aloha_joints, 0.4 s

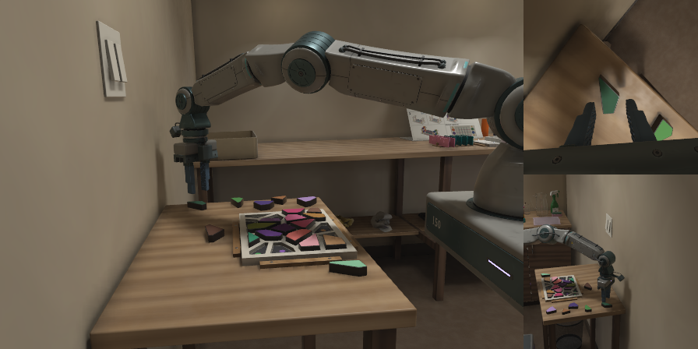R joints 22 70 -28 41 28 74 -2, 668 -362 56, 0 1 -100, -62 -78 -1, 37. Torso joints 496. Base. Camera 494 641 288, 1 -98 -20, -100 0 -3
[0.381, 1.216, -0.489, 0.722, 0.489, 1.286, -0.041, 0.34, 0.496, 0.000, 0.000, 0.000]

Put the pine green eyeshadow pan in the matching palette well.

[0.385, 1.254, -0.479, 0.718, 0.492, 1.250, -0.041, 0.34, 0.496, 0.000, 0.000, 0.000]
